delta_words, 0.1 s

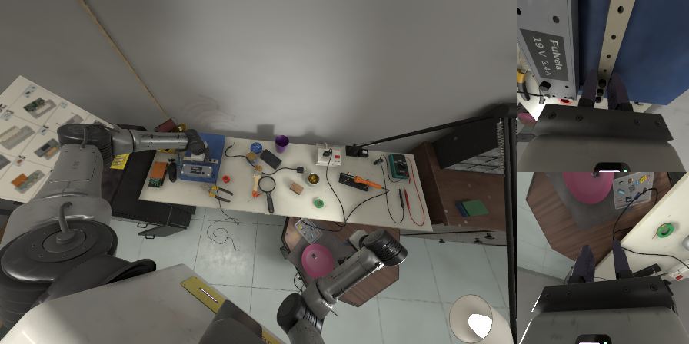R 353 698 -14, 0 100 0, -61 0 79, 30. L -278 800 397, 0 100 0, 11 0 99, 21. Base. Head 32 68. Camera 867, 0 93 38, 100 0 0

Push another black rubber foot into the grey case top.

R right 0 L right 0 tipaway 0 close 21 B500500500 E499500
